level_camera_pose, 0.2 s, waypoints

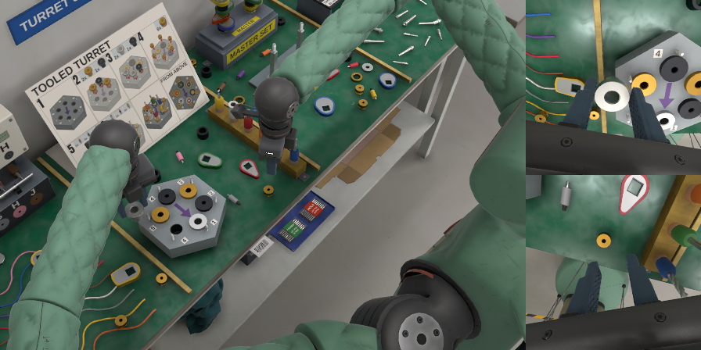R 42 1093 811, 0 100 0, 20 0 98, 31. L -251 1070 679, -1 100 0, 82 0 57, 38. Base. Camera 1198, 1 82 58, 100 -2 0
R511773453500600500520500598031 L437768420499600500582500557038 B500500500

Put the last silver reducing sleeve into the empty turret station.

R509784450500600500508500600031 L450767418500600500575500566029
